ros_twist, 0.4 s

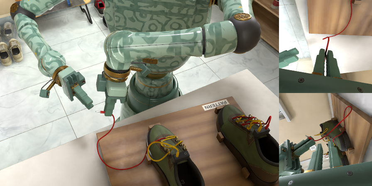R 456 -139 143, 58 81 -11, -11 -5 -99, 14. L 503 -57 189, 25 -17 -95, 90 40 16, 6. Base. Camera 996 138 862, -64 -14 -75, -21 98 1

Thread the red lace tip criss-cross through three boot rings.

right_twist: {linear: {x: 0.000, y: 0.000, z: 0.000}, angular: {x: 0.00, y: 0.00, z: 0.00}}
right_gripper: {position: 0.014}
left_twist: {linear: {x: 0.000, y: 0.000, z: 0.000}, angular: {x: 0.00, y: 0.00, z: 0.00}}
left_gripper: {position: 0.000}
cmd_vel: {linear: {x: 0.000, y: 0.002}, angular: {z: 0.472}}
